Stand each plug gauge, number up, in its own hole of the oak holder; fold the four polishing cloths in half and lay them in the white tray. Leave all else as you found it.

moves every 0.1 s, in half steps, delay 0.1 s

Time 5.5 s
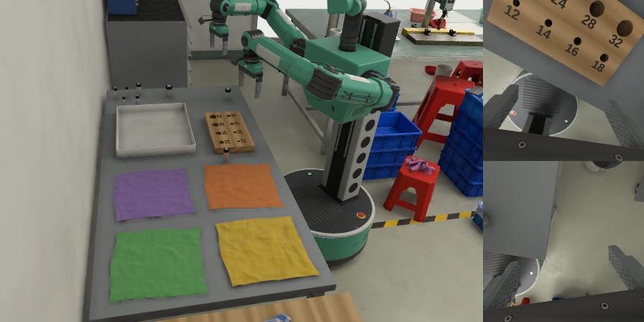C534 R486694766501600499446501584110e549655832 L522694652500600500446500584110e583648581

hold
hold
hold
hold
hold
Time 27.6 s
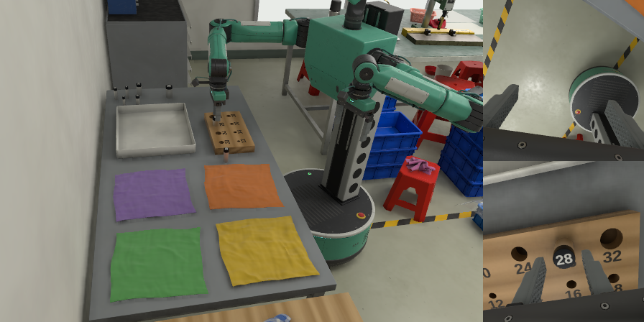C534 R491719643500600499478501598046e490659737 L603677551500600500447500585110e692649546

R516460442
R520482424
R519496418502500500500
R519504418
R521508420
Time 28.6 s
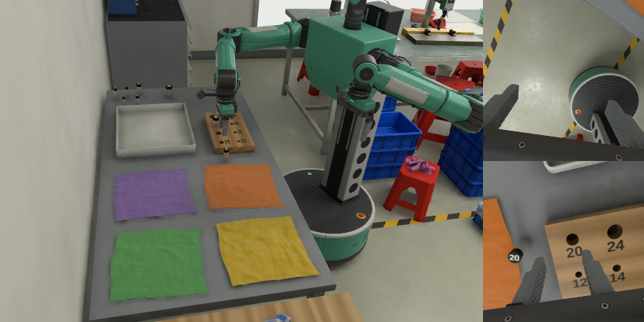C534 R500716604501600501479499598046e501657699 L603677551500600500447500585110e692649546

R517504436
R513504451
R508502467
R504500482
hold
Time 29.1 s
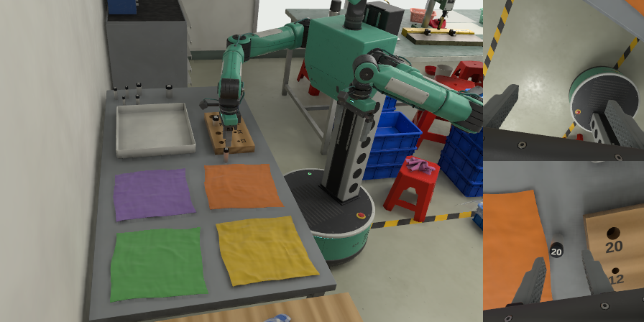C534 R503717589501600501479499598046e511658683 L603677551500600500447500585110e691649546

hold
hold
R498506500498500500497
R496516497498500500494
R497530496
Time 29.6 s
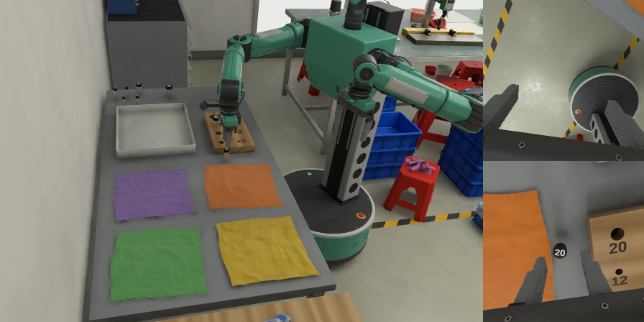C534 R503718589501600500479500598039e511659682 L603677551500600500447500585110e691649546

R497538496500498502500
R498540498
R500532502
R499522504
R499514504
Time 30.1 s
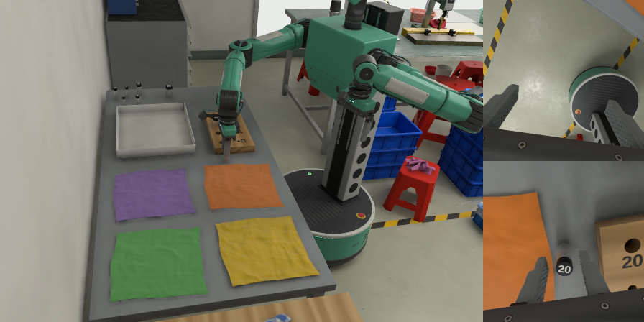C534 R502728587500600500478500598040e513663680 L603677551500600500447500585110e691649546

hold
R502500502
R502498502498500500494
hold
R499498504500500500494
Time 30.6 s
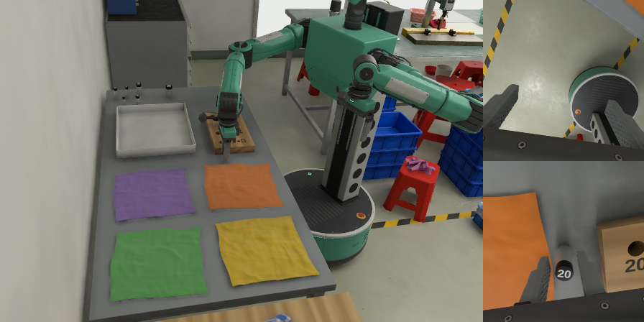C534 R502729587500600499478501598034e513665680 L603677551500600500447500585110e691649546

hold
R502496502500500500494
hold
R502498502500500500494
R499498504
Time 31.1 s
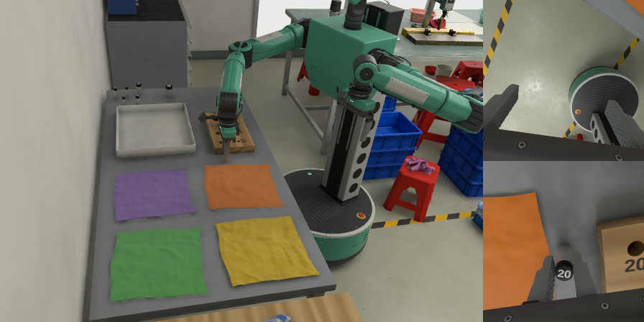C534 R502729587500600499478501598019e513665680 L603677551500600500447500585110e691649546

R499498504500500500494
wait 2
R501484504
R501466504
R501440504
R500428512
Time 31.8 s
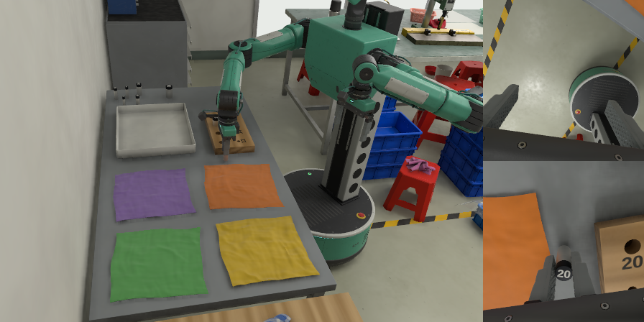C534 R502726588500600500478500598019e513663681 L603677551500600500447500585110e691649546

R493442537
R487466565
R481484582
R483494582500502500500
R489506569
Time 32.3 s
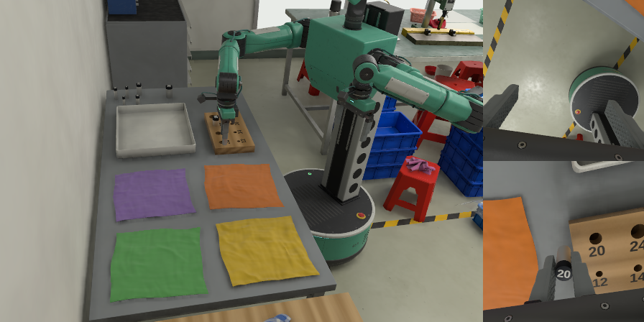C534 R499715599500600499478501598019e504657693 L603677551500600500447500585110e691649546

R491514553502500500500
R496520530
R498518512
R501510504
hold
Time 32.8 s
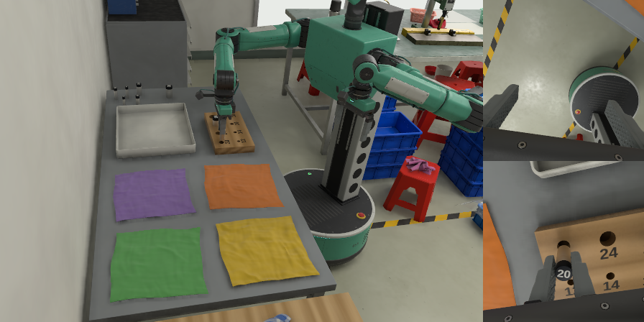C534 R497719609499600500479500598019e499659703 L603677551500600500447500585110e692649546

hold
R500498502
R502502502
R502502502
R502502502
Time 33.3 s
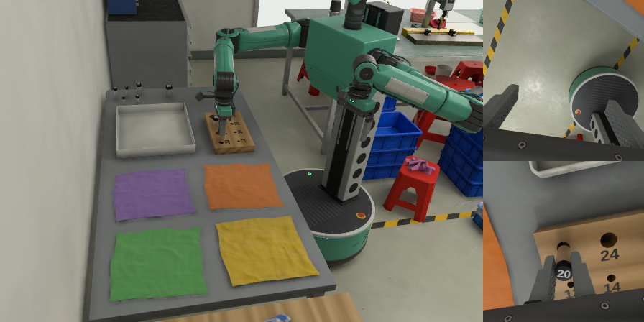C534 R497720609499600500479500598019e499659703 L603677551500600500447500585110e692649546

hold
R502502502
R500502502
R500504502
R502502502
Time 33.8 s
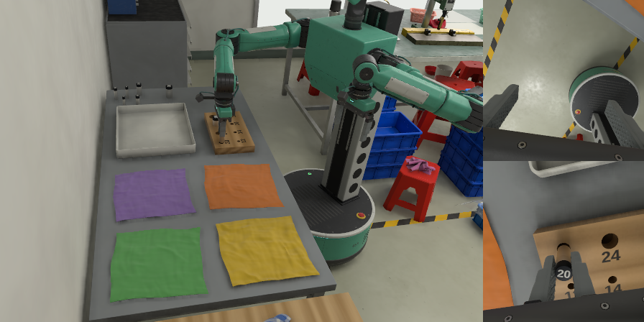C534 R497721609499600500479500598019e499660703 L603677551500600500447500585110e692649546

hold
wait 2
R499502504
R499506504
R502512502
R504514503
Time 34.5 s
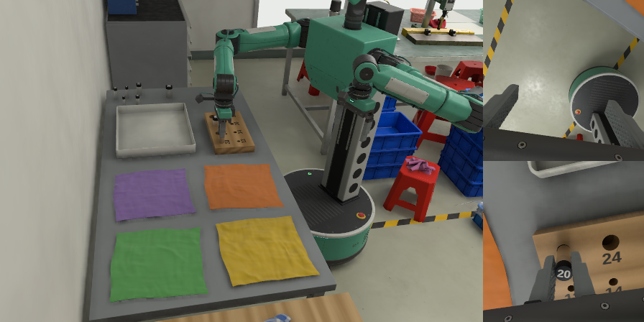C534 R497722609499600500479500598019e499660703 L603677551500600500447500585110e692649546

R504512503
R504508503
R504504503
hold
hold
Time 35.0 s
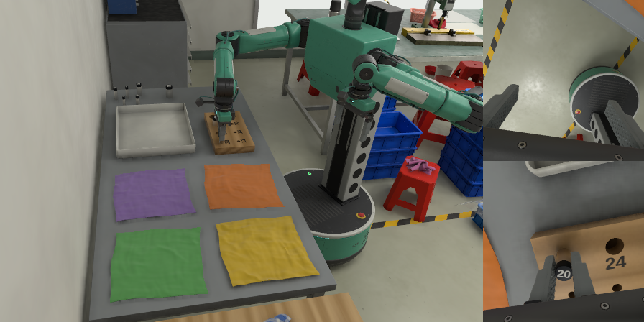C534 R497725609499600500479500598019e499662703 L603677551500600500447500585110e692649546

R502498502
hold
hold
R503498504500500500519
hold
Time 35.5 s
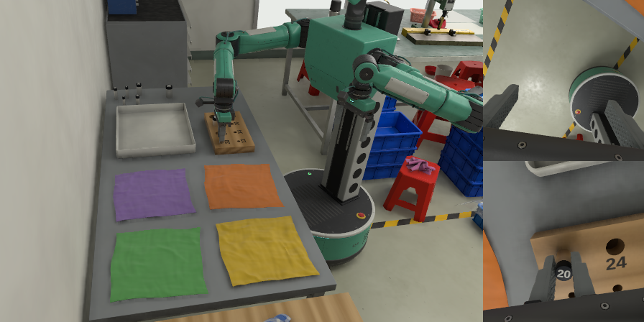C534 R497726609499600500479500598020e499662703 L603677551500600500447500585110e692649546

hold
hold
hold
R500498502
R500494502
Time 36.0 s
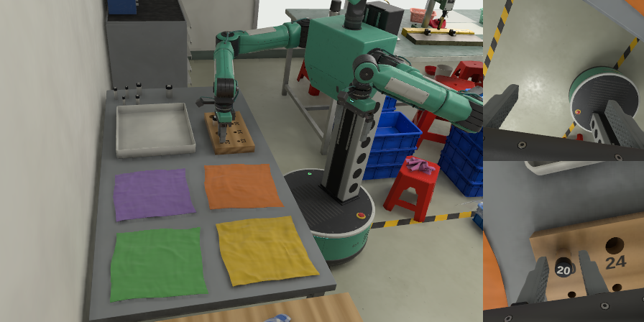C534 R497726609499600500479500598038e499662703 L603677551500600500447500585110e692649546

R500484502
R499468504498500500503
R494446517
R483434534500500498505
R468446556
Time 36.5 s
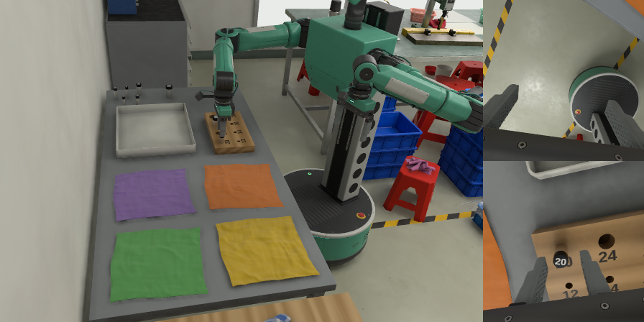C534 R496718611499600500479500598046e498659704 L603677551500600500447500585110e692649546

R456470573500500498500
R450488586
R450494588
R450498586
R450498584500500500503e487496571
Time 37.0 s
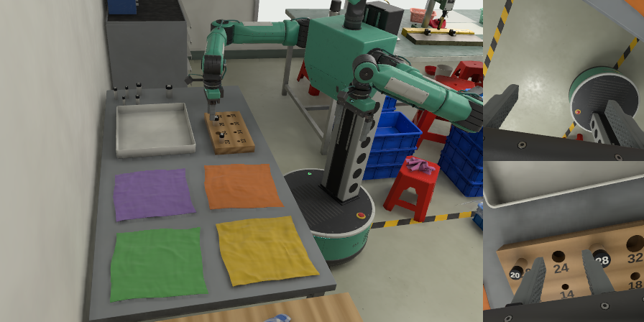C534 R484712631500600500479500598046e492656722 L603677551500600500447500585110e692649546

R450498584e490494573
R450498586
R450500586
R448498586
R450498586
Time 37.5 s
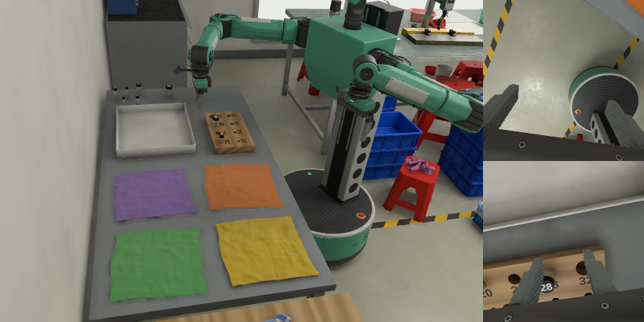C534 R471712653500600499479501598049e490655743 L603677551500600500447500585110e692649546

R450498584
R448498586
R448498584500500500503
R450500584
R450500584
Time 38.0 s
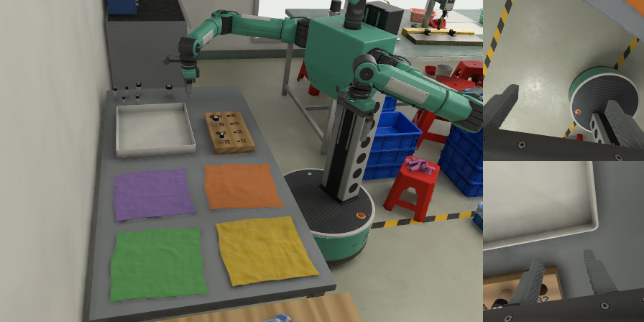C534 R457712675500600499478501598052e491656761 L603677551500600500447500585110e692649546

R450498586
R450498586e512496546
R450498584e513494542
R450498584
R450504584502500500503
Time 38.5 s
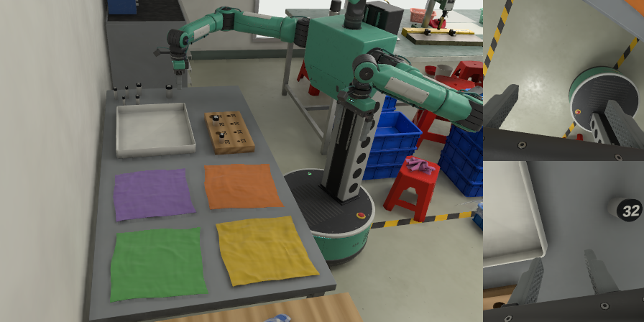C534 R444712697500600499478501598052e494655775 L603677552500600500447500585110e692649546

R453508580
R458514571500500500500
R466518560
R476516543
R485510524
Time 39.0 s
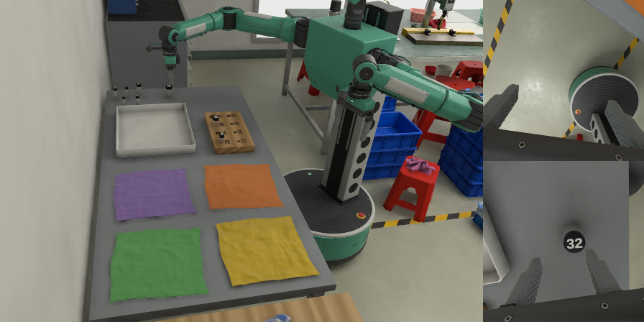C534 R433716715501600500479501598055e497657783 L603677552500600500447500585110e692649546

R494502511
hold
hold
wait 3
R502498498
hold
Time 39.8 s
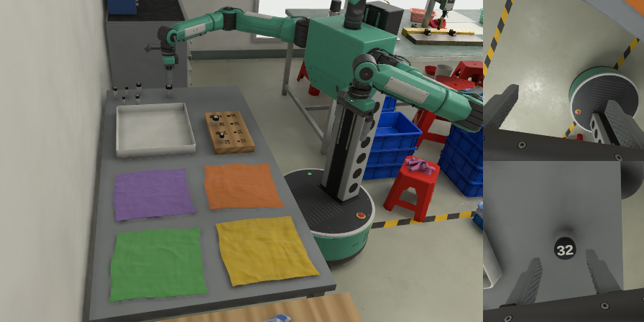C534 R431717717500600500478500598055e497658784 L603677552500600500447500585110e692649546

hold
hold
R500506502
R497518504500500500497
R495532505
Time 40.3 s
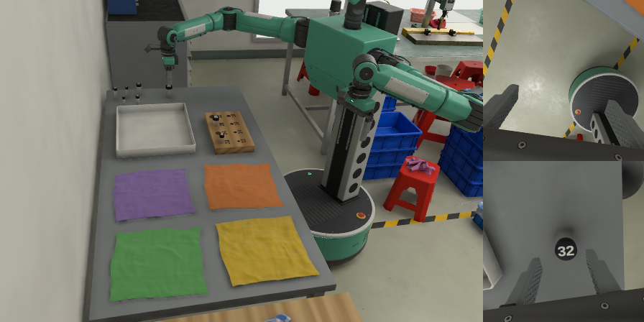C534 R431718717500600500478500598055e497658783 L603677552500600500447500585110e692649546

R495540505
R497540504
R500532500
R502522500
R502514500
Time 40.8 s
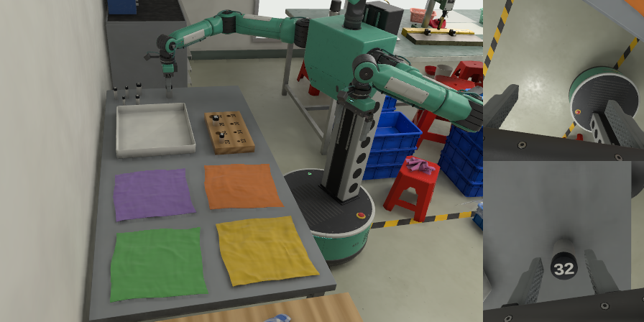C534 R430727718500600500478500598052e497661782 L603677552500600500447500585110e692649546

R502506502
hold
hold
R502498500500500500494
hold
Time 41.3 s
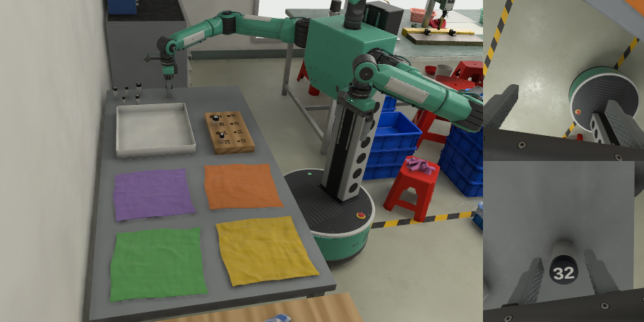C534 R430729718500600500479500598052e497662782 L603677552500600500447500585110e692649546

hold
R502498500500500500494
hold
R502498500500500500494
hold
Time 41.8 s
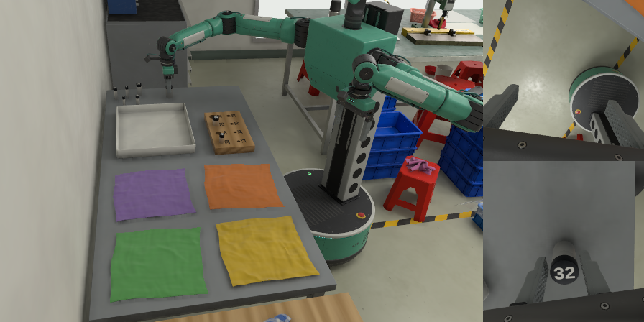C534 R430729718501600500479500598034e497662782 L603677552500600500447500585110e692649546

R500498502500500500494
hold
R502498500500500502494
hold
hold
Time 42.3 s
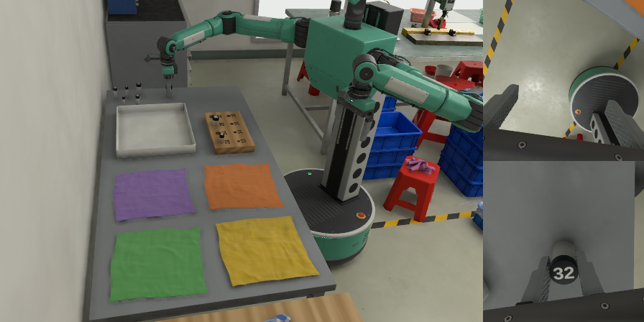C534 R430729718500600500478500598031e497662782 L603677552500600500447500585110e692649546

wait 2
R502482500
R502460502
R500432502500500500500e496470497
R506414497
R525426477
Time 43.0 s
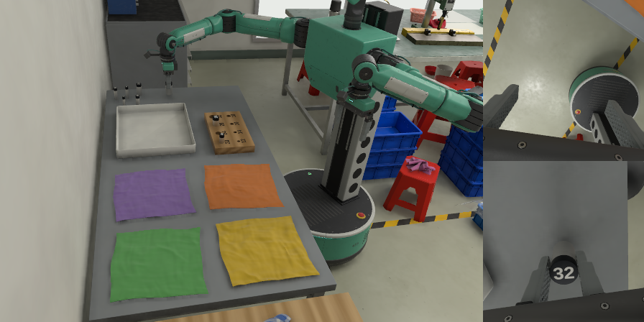C534 R430722718500600500478500598031e497659783 L603677552500600500447500585110e692650546

R546452456
R558478441
R563490438
R565496436
R567496436
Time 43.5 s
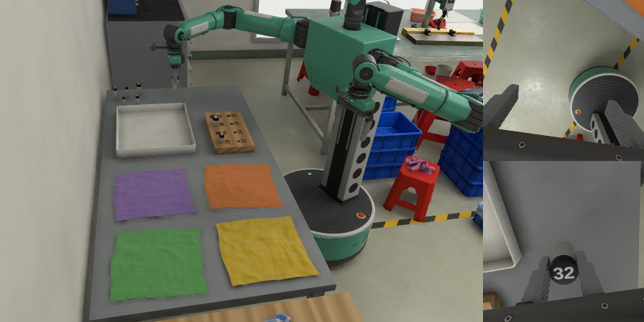C534 R441712706500600500478500598031e497656782 L603677552500600500447500585110e691650546

R565496438
R565496436
R565496436
R565496436e487496460
R567496436e487496458
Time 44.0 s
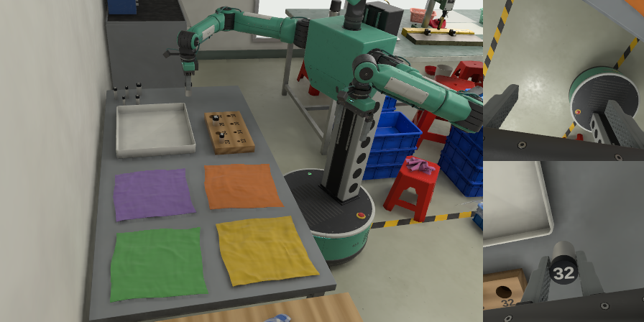C534 R458712689500600500478500598031e494656775 L603677552500600500447500585110e691650546

R565496438e488496454
R565498438e488500452
R565496436e489500448
R565496436e489500444
R563500440e491498444
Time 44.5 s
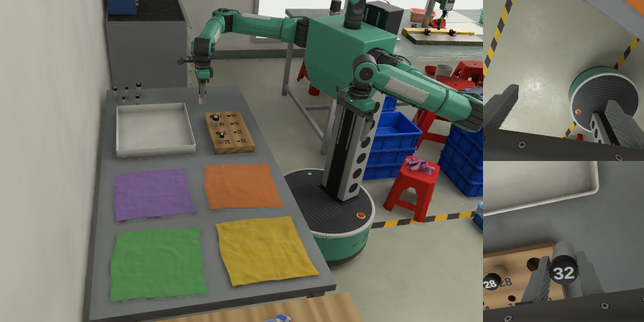C534 R475712672500600500478500598031e491655764 L603677551500600500447500585110e692649546

R551514452
R534530468
R518534486500500500500
R506524497
hold
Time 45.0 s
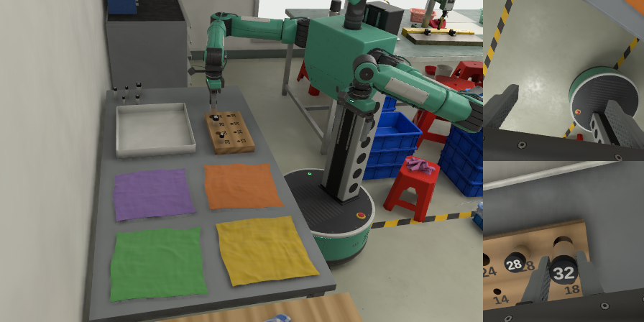C534 R486717661500600500478500598031e490657754 L603677551500600500447500585110e692650546

hold
hold
R502496502
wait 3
R499496504
hold
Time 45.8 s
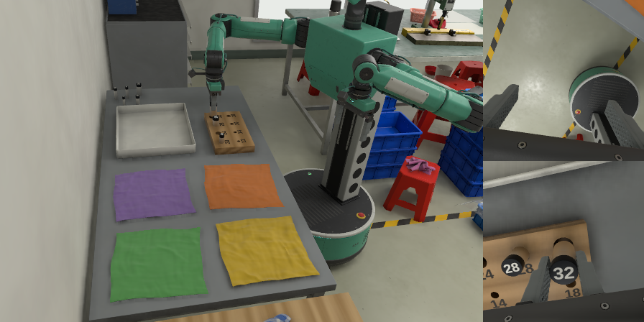C534 R486719661500600500478500598031e490658754 L603677551500600500447500585110e692649546

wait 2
R502498500
hold
R504500501
R502500502
R502500502
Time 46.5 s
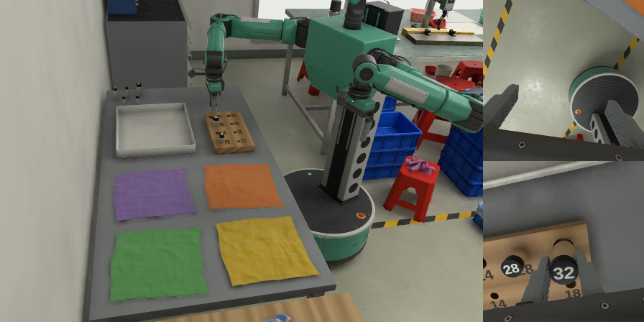C534 R486719661500600500478500598031e490658754 L603677551500600500447500585110e692649546

R502500502
R502502502
R502502502
hold
hold
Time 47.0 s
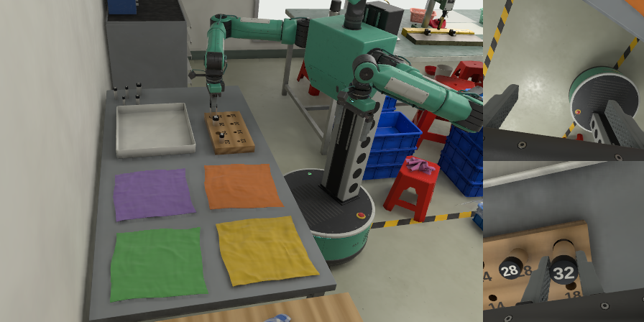C534 R486721661500600500478500598031e490659754 L603677551500600500447500585110e692649546

hold
R500502502
R500506502
R502510502
R502512502
R502512502
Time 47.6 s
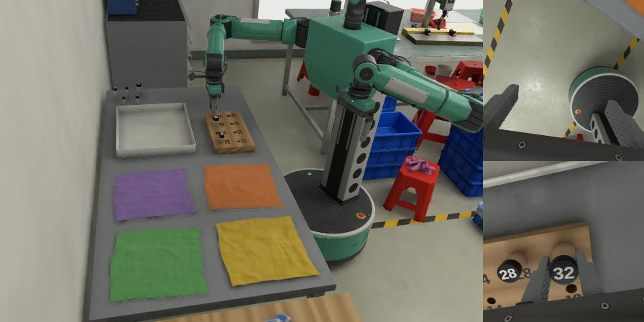C534 R486723661500600500478500598031e490660754 L603677551500600500447500585110e692649546

R502508502
R502504502
hold
R502498502
hold
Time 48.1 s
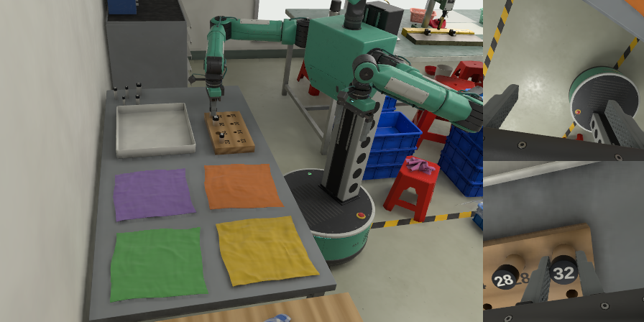C534 R486725661500600500478500598031e490661753 L603677551500600500447500585110e692649546

hold
R502498502500500500519
hold
hold
hold
hold
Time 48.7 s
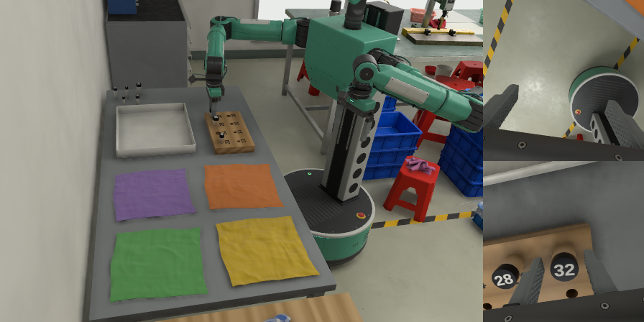C534 R486725661500600500478500598050e490661753 L603677551500600500447500585110e692649546

hold
R502492502
R502478502
R495458509
R485438522
R472442541
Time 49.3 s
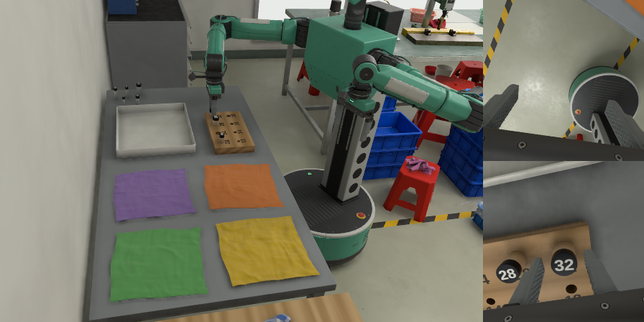C534 R485721661500600500478500598050e490659754 L603677551500600500447500585110e692649546

R456464559500502500500
R444486573500504500500
R441496577500506500500
R441500579500508500500e514494558
R441502579500508500500
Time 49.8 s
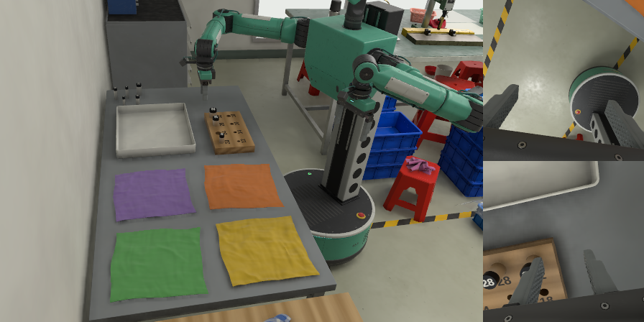C534 R474713676500600500481500598050e492656767 L603677551500600500447500585110e692649546

R439502577500508500500
R441504577500508500500
R441502577500508500500
R441500579500508502500
R441500577500508502497
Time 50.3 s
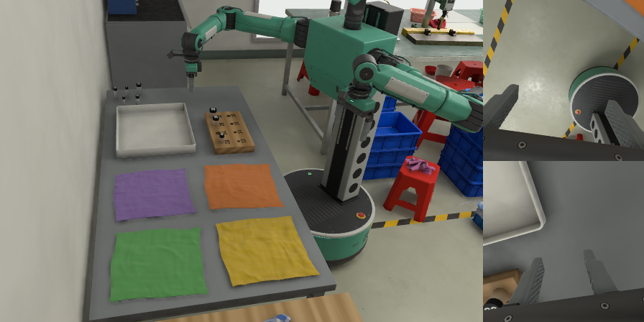C534 R458714696501600500488500599050e496656781 L603677551500600500447500585110e692650546

R442502575500508500500
R440502575500508500500
R441502577500508500500
R446500571500506500500e506498515
R453500562502506500500e505496509
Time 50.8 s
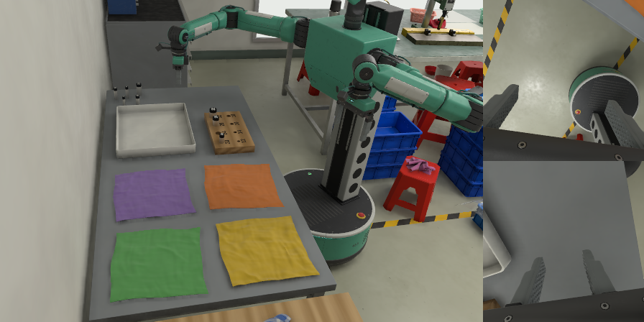C534 R442715716500600500495501600047e500657789 L603677552500600500447500585110e692650546

R463500548e501498504
R476500531500504502500
R488498517
R497498508
hold
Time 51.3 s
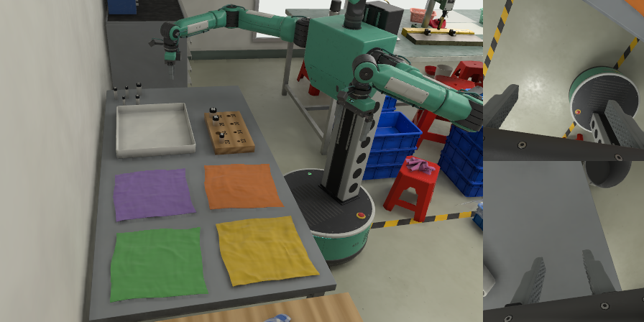C534 R433715727500600500499500600047e501657791 L603677552500600500447500585110e692649546

hold
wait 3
R502496498
hold
hold
hold
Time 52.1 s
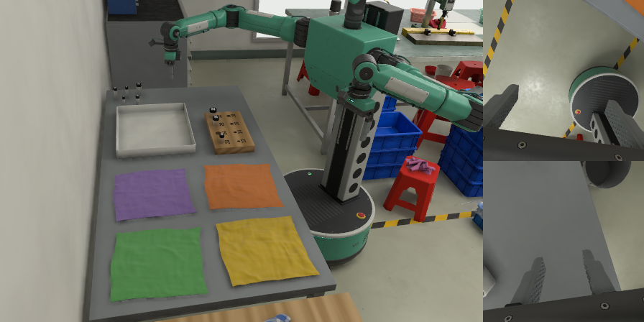C534 R433715727500600500499500600047e501657791 L603677552500600500447500585110e692649546

B503499500
B513495500
B527490500
L494500499500500500500 B539486500
B548483499
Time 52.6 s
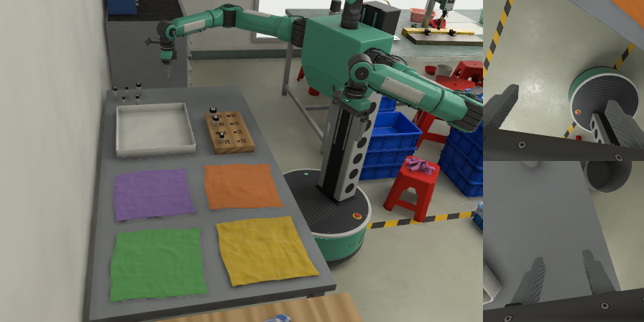C534 R426714725499600500499500600047e495657790 L596676550500600500447500585110e686649544

B552481499
B552481499
B547482500
B538486500
B526491500
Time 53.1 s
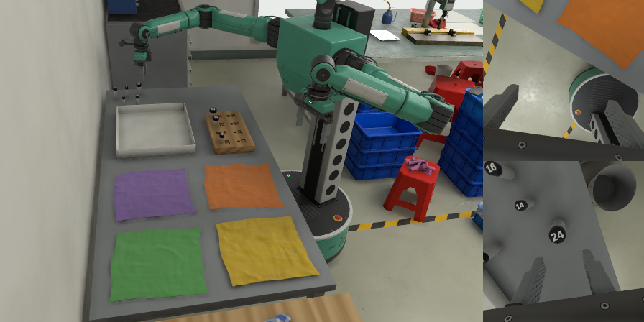C534 R398715720500600500499500600047e469657785 L568677544500600500447500585110e659649538

B512496499
hold
hold
R502498500
hold
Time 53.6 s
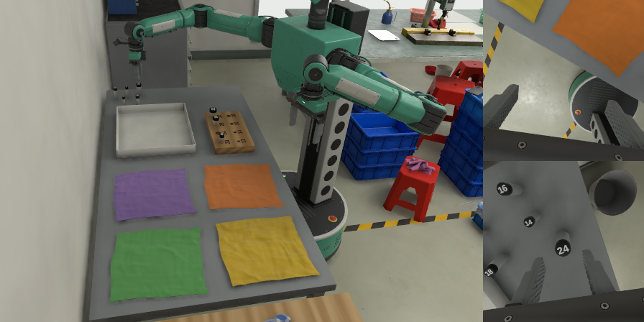C534 R395714719500600500500500600047e463657784 L564676543499600500447500585110e653649537

hold
hold
L504498502
hold
hold
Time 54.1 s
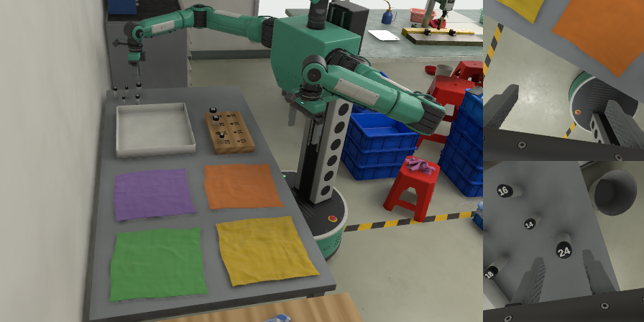C534 R394715719500600500500500600047e462657783 L563677543500600500447500585110e652649537

hold
R502506500
R502514502500500500497
R502524502
R502532502
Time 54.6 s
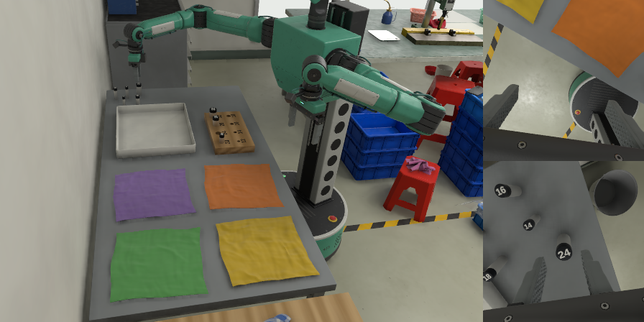C534 R394717719500600500500500600044e462658783 L563677543500600500447500585110e652649537

R502536500
R502536500
R502532500
R502526502
R502518502
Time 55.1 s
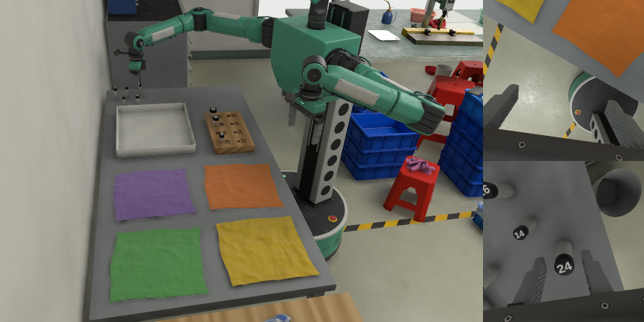C534 R394727719500600500500500600044e462661783 L563677543500600500447500585110e652649537

R500510502
R500504500
R502500500
hold
R502498502500498500494
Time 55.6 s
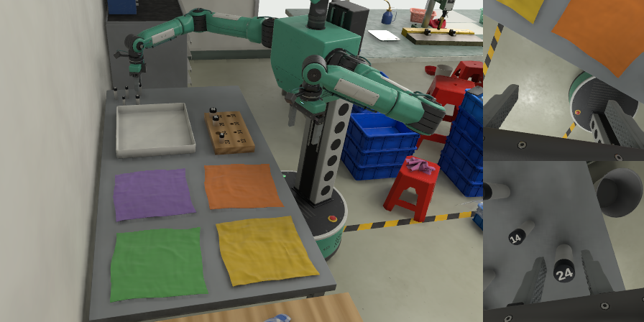C534 R394729719500600500500500600044e462662782 L563677543500600500447500585110e652649537

hold
R502498500500500500494
hold
R502498500500500500494
hold
